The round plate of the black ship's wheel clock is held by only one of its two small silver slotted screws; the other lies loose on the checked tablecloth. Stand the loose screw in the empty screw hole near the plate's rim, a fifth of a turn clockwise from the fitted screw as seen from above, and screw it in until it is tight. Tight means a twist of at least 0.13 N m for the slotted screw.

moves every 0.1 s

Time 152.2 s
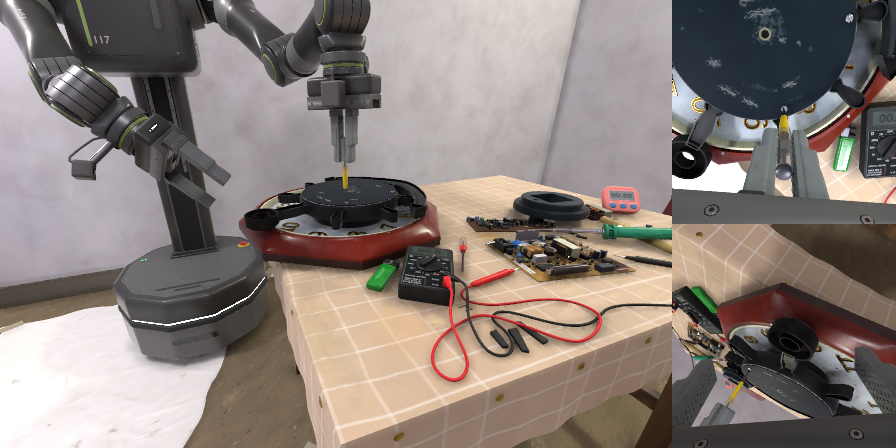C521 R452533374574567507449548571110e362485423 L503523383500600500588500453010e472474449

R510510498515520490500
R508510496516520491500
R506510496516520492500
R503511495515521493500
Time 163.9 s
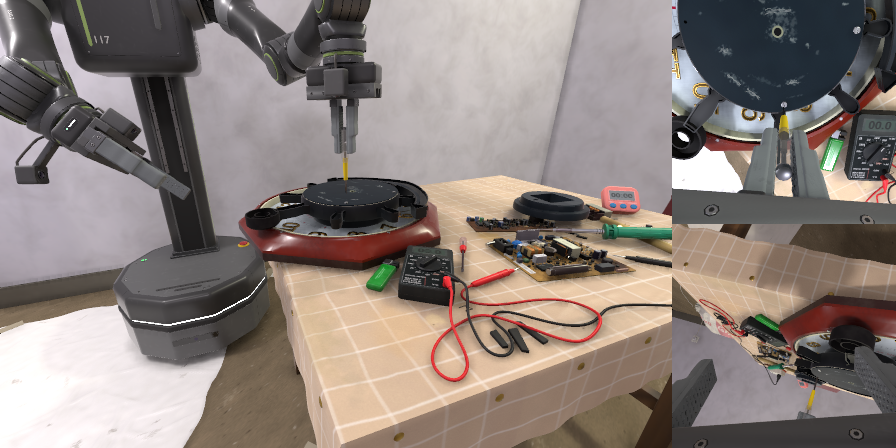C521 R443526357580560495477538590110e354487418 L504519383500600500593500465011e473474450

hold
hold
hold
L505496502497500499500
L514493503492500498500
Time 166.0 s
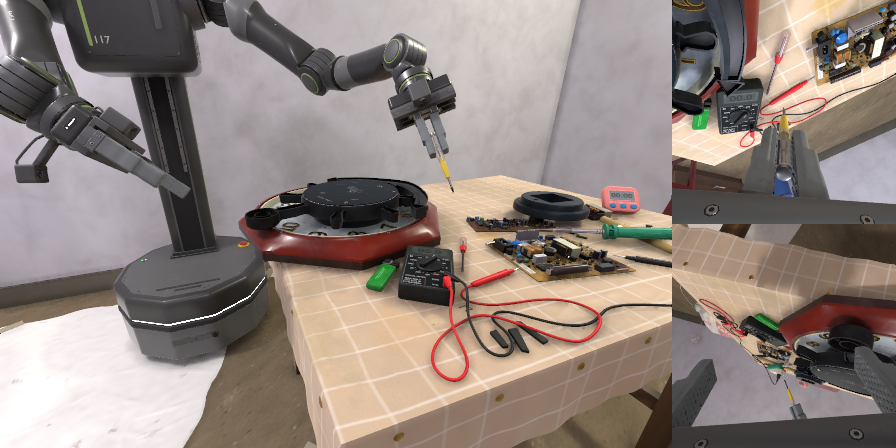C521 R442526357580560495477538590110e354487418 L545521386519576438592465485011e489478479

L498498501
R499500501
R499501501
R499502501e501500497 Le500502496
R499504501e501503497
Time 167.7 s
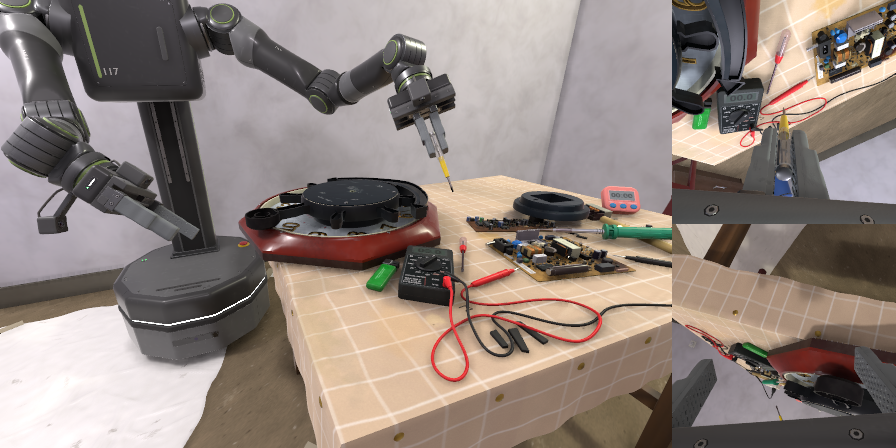C521 R442545357580560495477538590110e354506418 L545521386519577439592465485011e494491481

R499519501e501516497 Le503512496
R499520501e501516497 Le503511495
R499521501e501516497 Le503511495
R499521501e501516497 Le503511495
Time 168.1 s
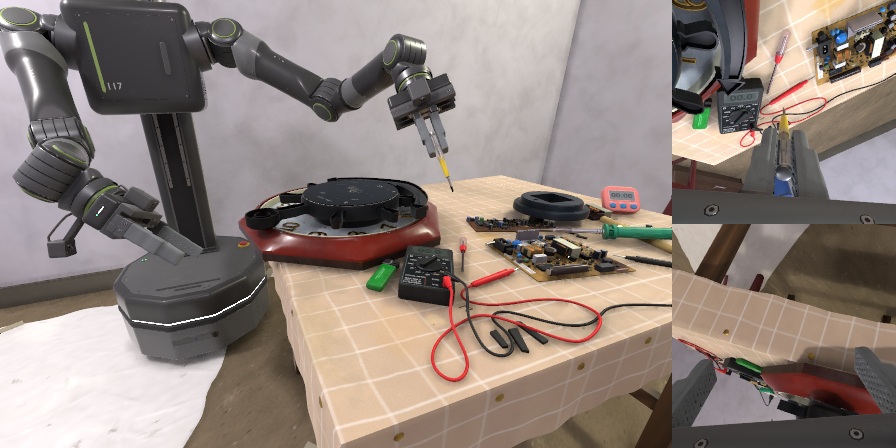C521 R442554357580560495477538590110e354514418 L545521386519577439592465485011e496497480

R499520501e501516497 Le503511495
R499520501e501516497 Le502511494
R499519501e501517497 Le502511494
R499518501e501517497 Le502511494
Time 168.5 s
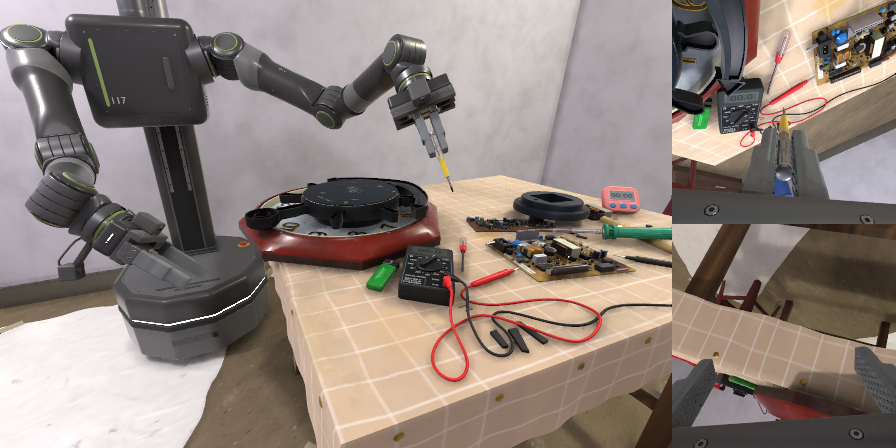C521 R443564357580560495477538590110e354523418 L545521386519577439592465485011e498501480

R499517501e501517497 Le502511494
R499518501e500517497 Le502511494
R499518501e500518497 Le502510493
R498519501e500518497 Le501511493
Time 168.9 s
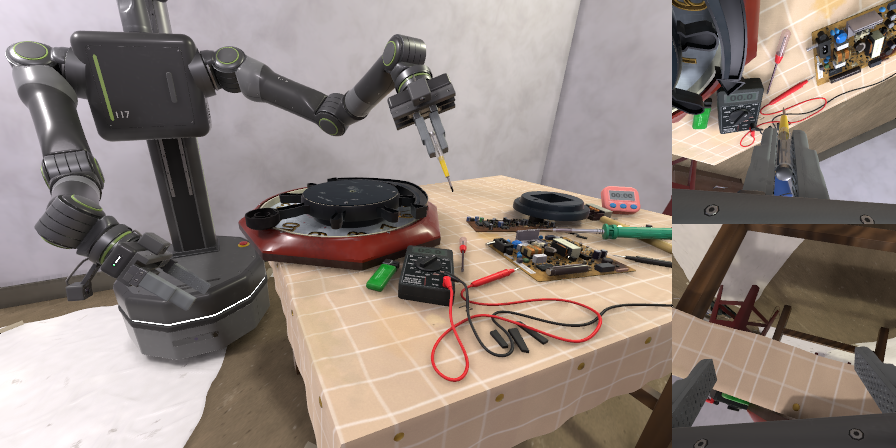C521 R443572357580560495477538590110e354532418 L545521386519577439592465485011e499506479

R498519501e500518497 Le501510493
R499518501e501517497 Le501510493
R500518501e501517497 Le501510493
R499518501e501518498 Le501510492
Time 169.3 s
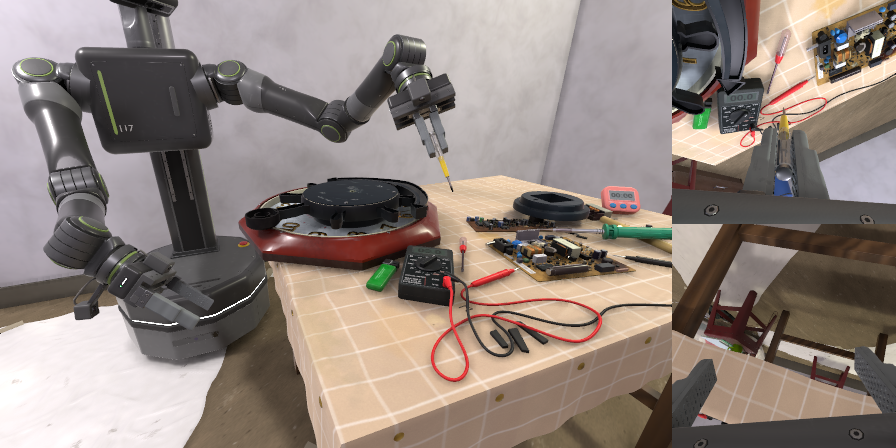C521 R442581357580560495477538590110e354540418 L545521386519577438592465485011e500510477

R499518501e501518498 Le500510492
R499517501e501518498 Le500510492
R499515501e501518498 Le500510492
R499514501e501517498 L499499501e500509492
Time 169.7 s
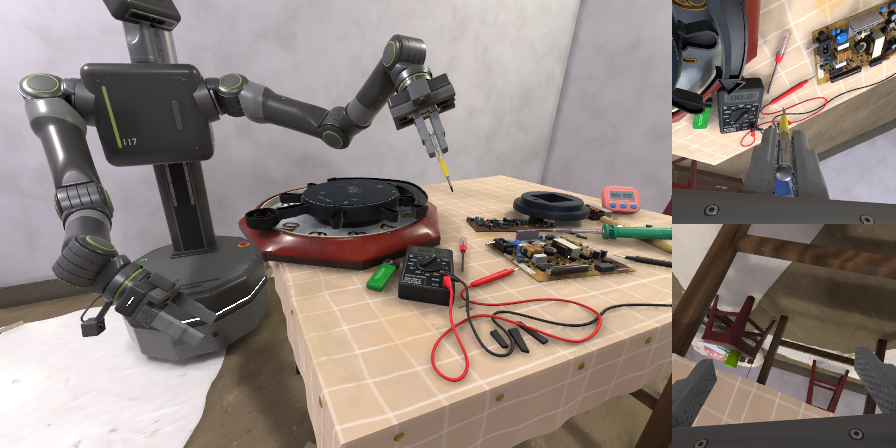C521 R442589357580560495477538590110e354550418 L545521386519577438592465485011e501515475

R499513501e501514498 Le499508493
R499512501e501511498 Le499506493
R499510501e501509498 Le499505493
R499509501e501508498 Le499505494
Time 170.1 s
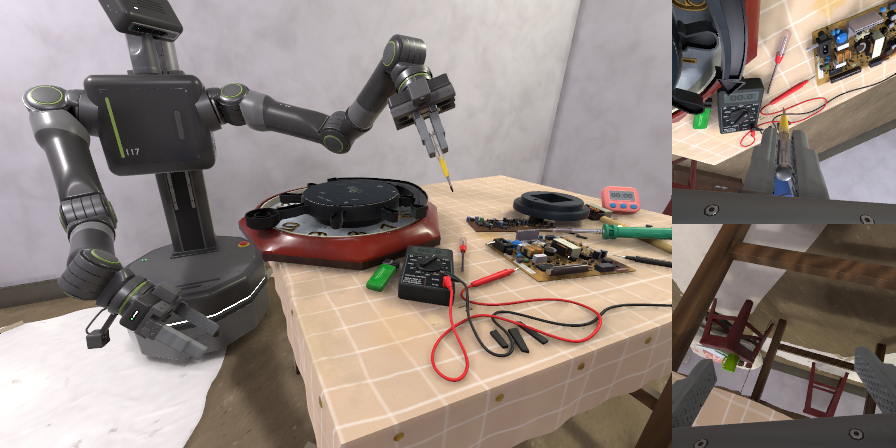C521 R442595357580560495477538590110e354556418 L545521386519577439592465485011e501517473

R499508501e501507498 Le499505494
R499507501e501505498 L499499500
R500505501e501503498
R500503501e501502498
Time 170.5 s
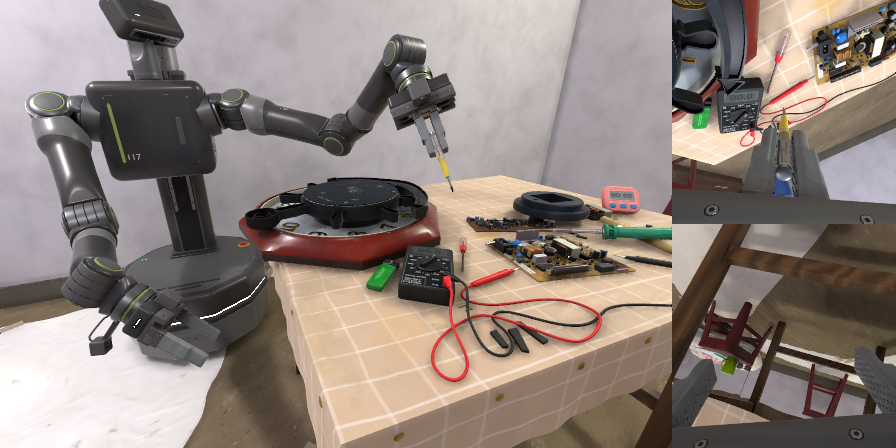C521 R442598357580560495477538590110e354559418 L545521386519576438592465485011e502519472

R499501501 L499500501
hold
hold
hold
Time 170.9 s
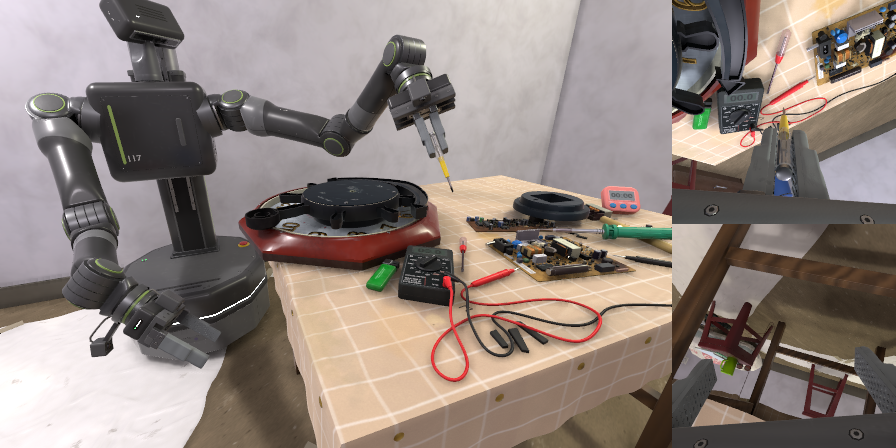C521 R442599357580560495477538590110e354560418 L545521386519577438592465485011e502519472

L506504499498501501500
L514510497495502503500
L521519496493502506500
L525526495492503506500
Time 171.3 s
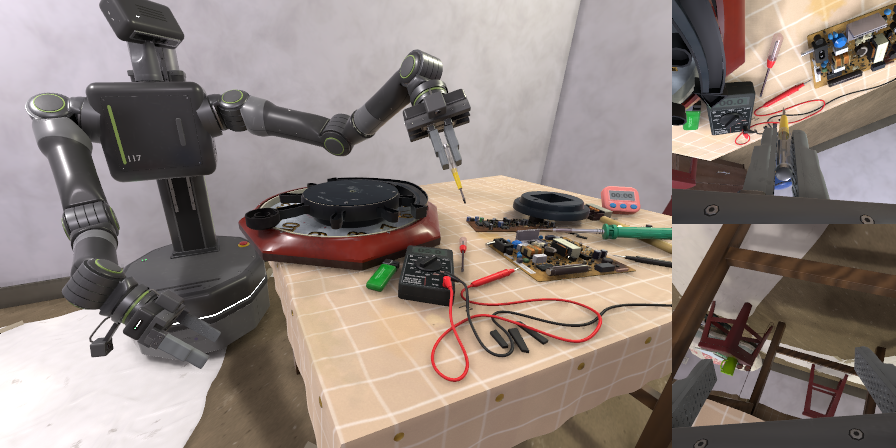C521 R442599357580560495477538590110e354560418 L552528385512573432594470484011e502519472

L524532495492503505500
L519534495494501504500
L511529497496500502500
L505521498
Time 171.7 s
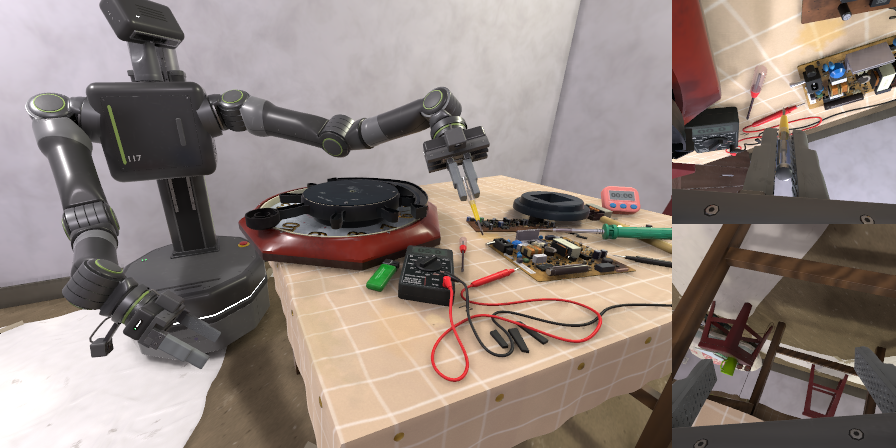C521 R442599357580560495477538590110e354560418 L560541383507567426595473485010e501519470

L502515500499500500500
L499509500
hold
L498500501
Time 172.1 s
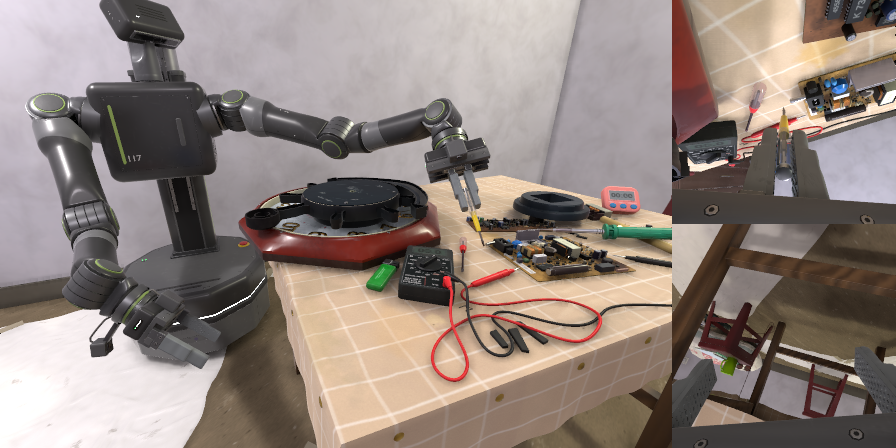C521 R442599357580560495477538590110e354560418 L560545383507567426595473485010e500520470

hold
hold
L498503500500500500509
L498507500
L498507500
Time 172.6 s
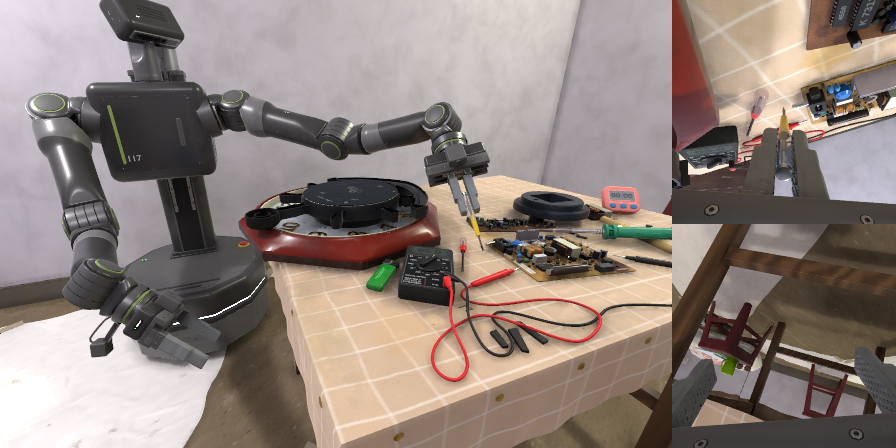C521 R442599357580560495477538590110e354560418 L560548383507567426595473485010e500521469

L499505502
L500503503502500499500
L501505505503499499509
L501507506505499499500
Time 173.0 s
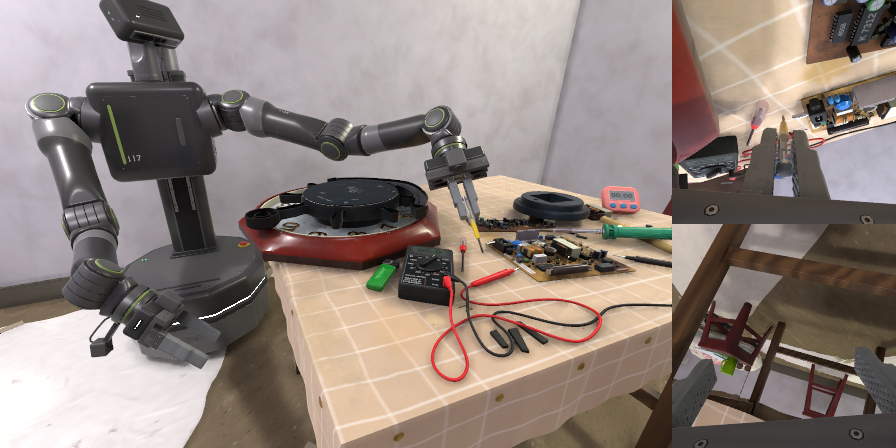C521 R442599357580560495477538590110e354560418 L561550384508569428595473485011e500521469

L502507506506499499500
L501507505506498499500
L501508506506498499500
L502508506505498498500
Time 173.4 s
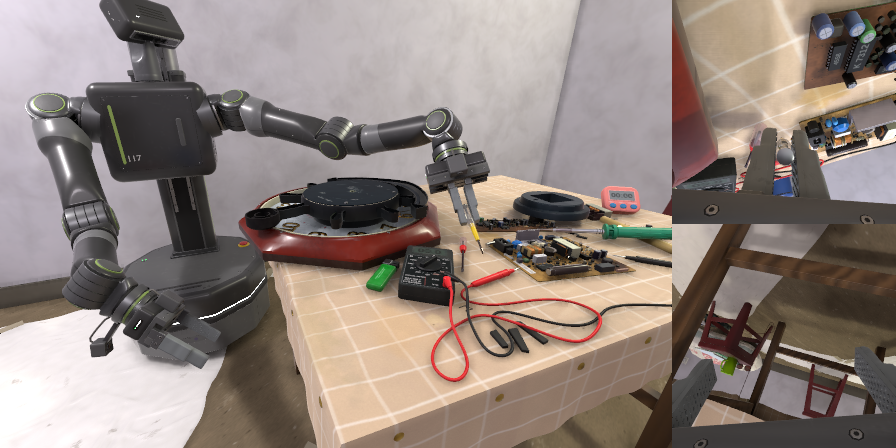C521 R442599357580560495477538590110e354560418 L562554386510575434595473484011e499520467

L502508505505499498500
L501508505506499499500
L500505503505499499500
L500503503503499499500
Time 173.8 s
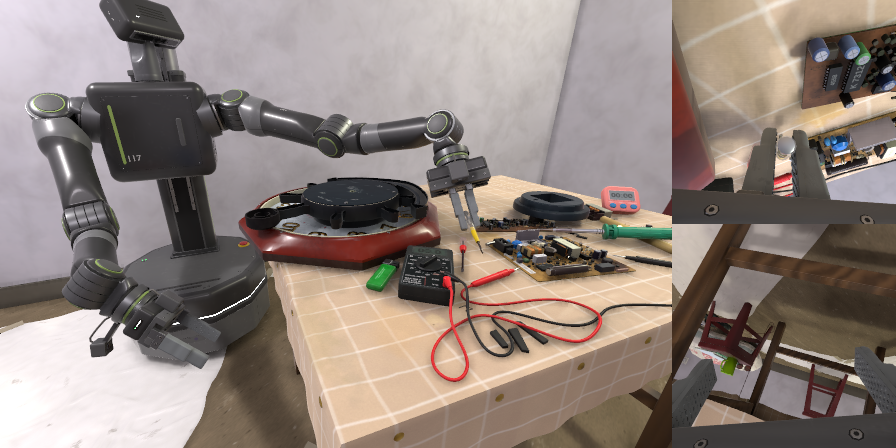C521 R442599357580560495477538590110e354560418 L564557387512579440595473484011e498519465

L500502503502499499500
L499500502
hold
hold
L498499501500500500510
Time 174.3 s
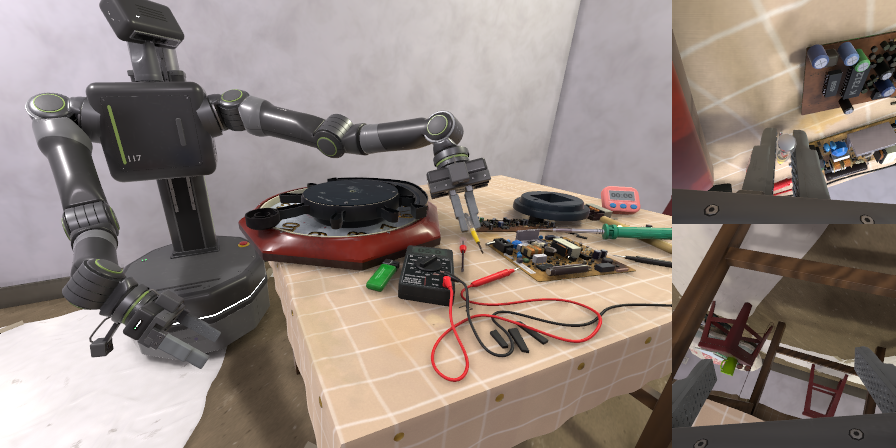C521 R442599357580560495477538590110e354560418 L564558388513580441595473484011e498518464

L498499501500500500508
L498498501
hold
hold
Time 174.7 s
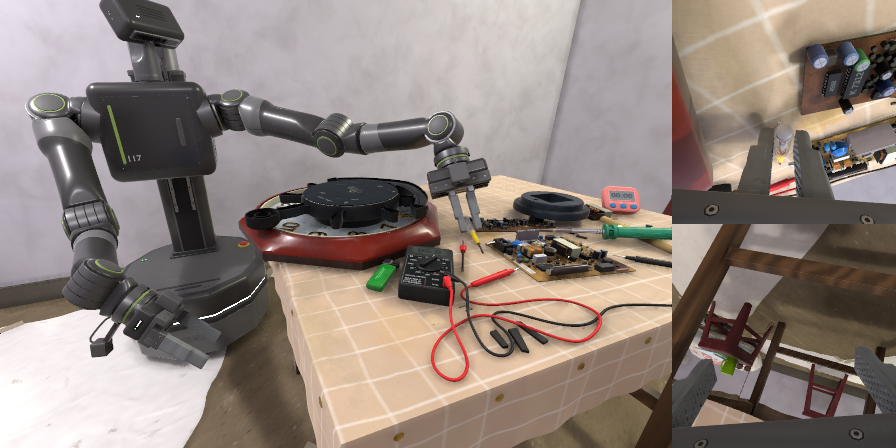C521 R442599357580560495477538590110e354560418 L564558387513580441595473484019e498518464

hold
L497497502
L497494503
L497490505
